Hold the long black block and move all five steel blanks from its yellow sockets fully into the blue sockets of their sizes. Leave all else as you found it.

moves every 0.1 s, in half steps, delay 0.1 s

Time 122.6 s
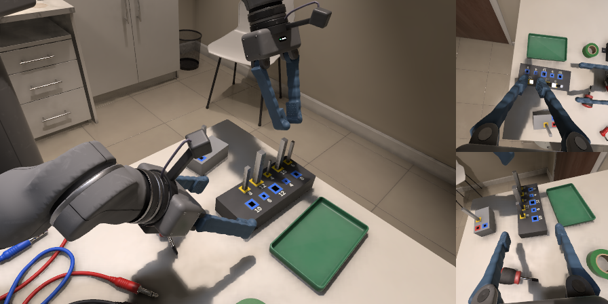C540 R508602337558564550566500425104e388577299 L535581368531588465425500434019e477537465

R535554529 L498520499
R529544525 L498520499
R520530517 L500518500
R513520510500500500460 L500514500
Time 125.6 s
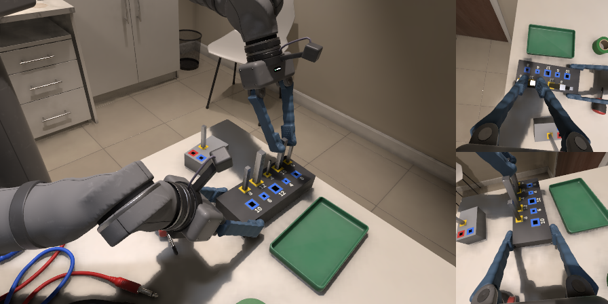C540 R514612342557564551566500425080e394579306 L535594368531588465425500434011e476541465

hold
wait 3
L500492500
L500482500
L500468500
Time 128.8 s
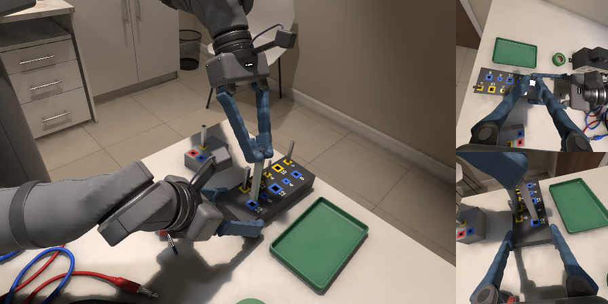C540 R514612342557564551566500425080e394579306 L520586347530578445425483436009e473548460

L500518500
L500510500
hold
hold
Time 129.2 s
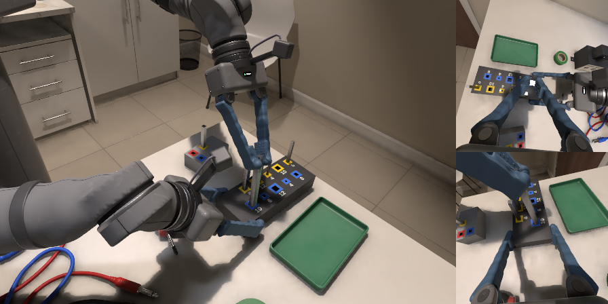C540 R514612342557564551566500425080e394579306 L520588346530578445425483436009e472550460

L500502500
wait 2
L500500503
L501500506
L500500507
L498500506
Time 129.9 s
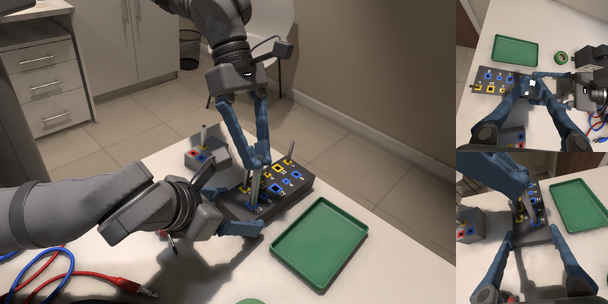C540 R514612342558564551566500425080e394579306 L520588347530578445425483436009e472550461

L499500504
L500500503502500501500
L502500501504498501500
L501498498510498500500
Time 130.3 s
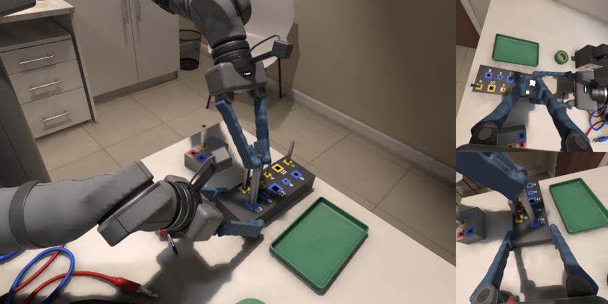C540 R514612342558564551566500425080e394579306 L520588348530578445425483436009e472550461

L499498494514498498500
L499498492517500498500e511462468
L497500490518500499500e513454467
L499500492518500499500e512452464
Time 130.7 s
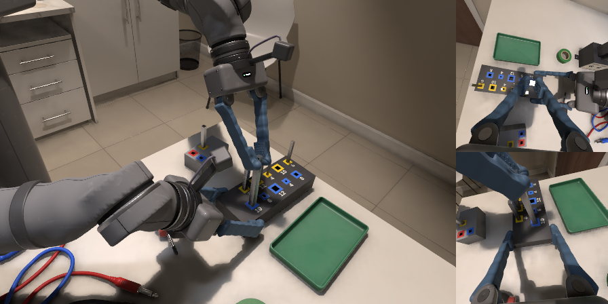C540 R514612342558564551566500425080e394579306 L520588347531582451426488434009e473547458

L497500490518500499500e507456460
L498502489518500499500
L498502486518500499500
L499504484516502499500e501464456
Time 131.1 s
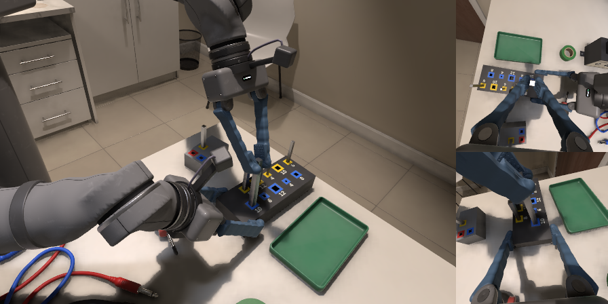C540 R514612342557564551566500425080e394579306 L520589345531587461426497433009e475538450

L500502487
L502500494506500499500
hold
hold
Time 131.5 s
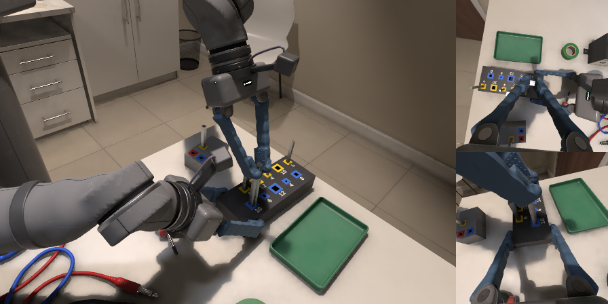C540 R514612342557564551566500425080e394579306 L520589343531588465425500434009e475535446

hold
L501506498
L501514496
L501522496
L500526497
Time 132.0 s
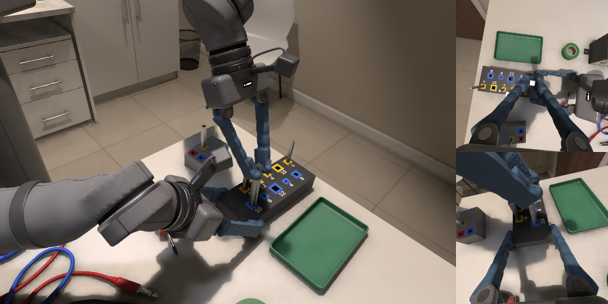C540 R514612342557564551566500425080e394579306 L520590343531588465425500433009e475535445

L500522500
L500520500500502500510
L500512500500502500506
hold
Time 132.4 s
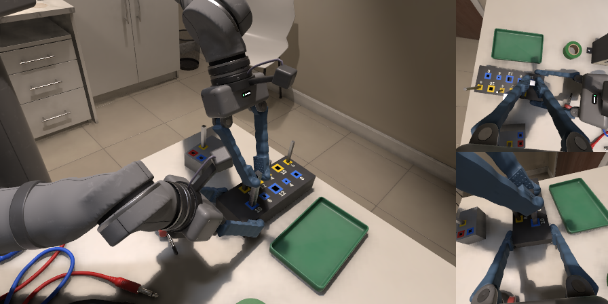C540 R514612342557564551566500425080e394579306 L520594343531588465425500434009e474537445

hold
hold
hold
hold
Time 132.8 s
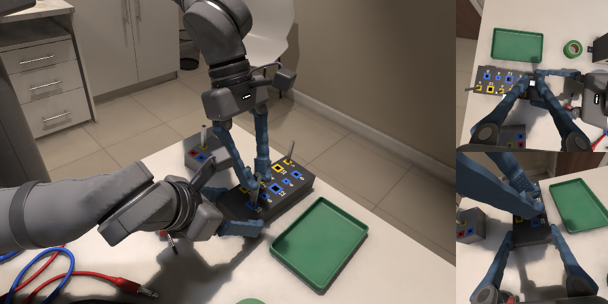C540 R514612342557564551566500425080e394579306 L520594343531588465425500434015e474537445

hold
L500488500
L500474500
L504456505
L509446514498500499500
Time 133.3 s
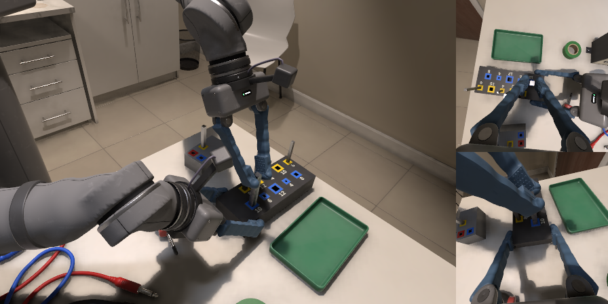C540 R514612342557564551566500425080e394579306 L520592343531588465425500434015e474537445

L532456544497500498500
L554472574495500496500
L569488598494500495500
L575496607494500495500
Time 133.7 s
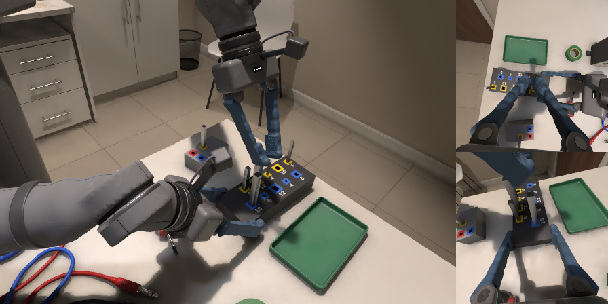C540 R514612342558564551566500425080e394579306 L526585350532587463425500434015e476533451

L578500609494500495500
L576502605494500495500
L562514584495500496500
L539526557
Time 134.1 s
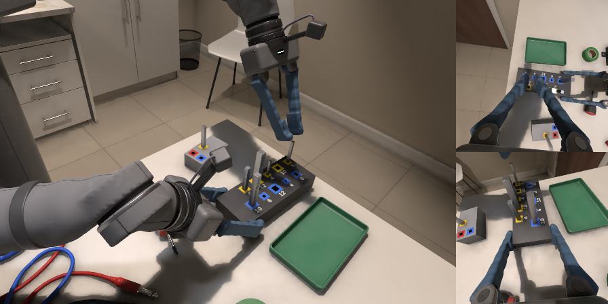C540 R514612342558564551566500425080e394579306 L538585367535585460425500434015e478535466

L521532528497500498500
L510530513
L504522505
L502514501
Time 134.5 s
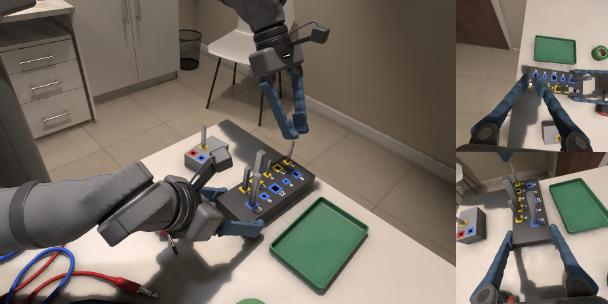C540 R514612342558564551566500425080e394579306 L542590373536584459425499434015e477538472

L500508500
hold
hold
hold
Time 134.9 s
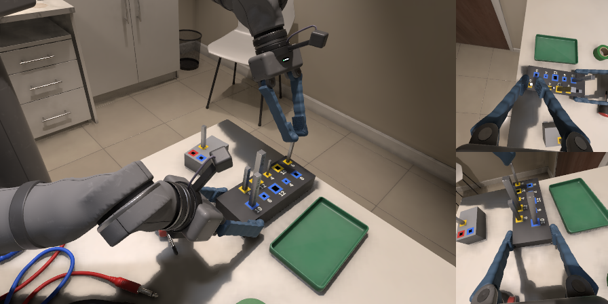C540 R514612342557564551566500425080e394579306 L542591373536584459425500434015e477539472

L500510500
L499518502
L499524502502498501500
L499526502
L500520500
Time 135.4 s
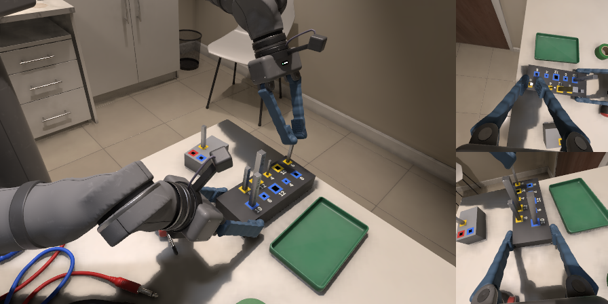C540 R514612342557564551566500425080e394579306 L541594373536584459425500434015e476540472

L500516500
hold
hold
hold
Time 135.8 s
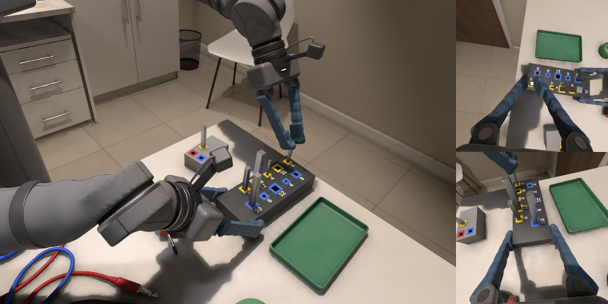C540 R514612342557564551566500425080e394579306 L541596373536584459425500433015e476541471

L500500500500500500485
hold
hold
hold
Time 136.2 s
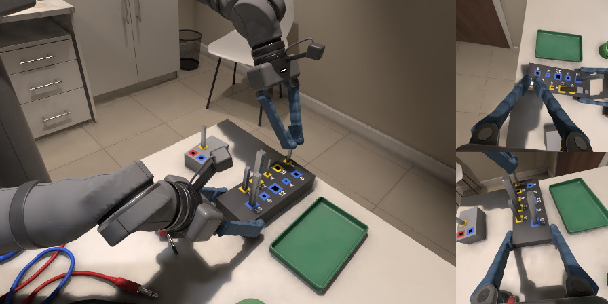C540 R514612342557564551566500425080e394579306 L541597373536584459425500433005e476541471

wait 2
L500496500
L500490500
L500482500
L500474500
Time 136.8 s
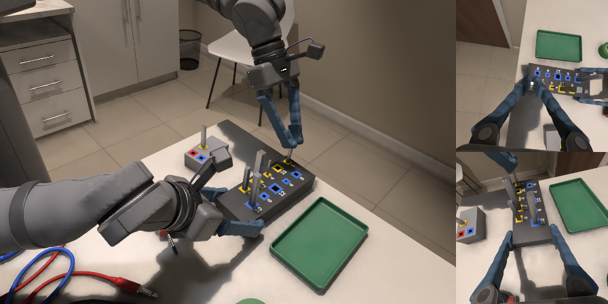C540 R514612342557564551566500425080e394579306 L541596373536584459425500433005e476541471

L500464500
L500456500
L500460500
L500468500
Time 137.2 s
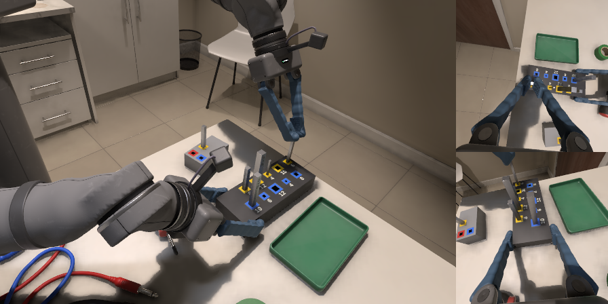C540 R514612342557564551566500425080e394579306 L541591373536584459425500433005e477538472

L500482500
hold
hold
hold
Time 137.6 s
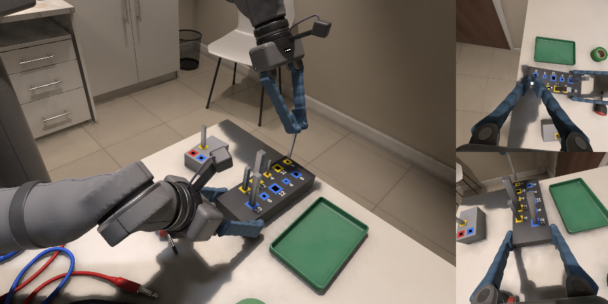C540 R514612342557564551566500425080e394579306 L541587373536584459425500433005e477536472

L496500489500500503500
L491500476500500507500
L484500458501500516500
L479500444502500521500
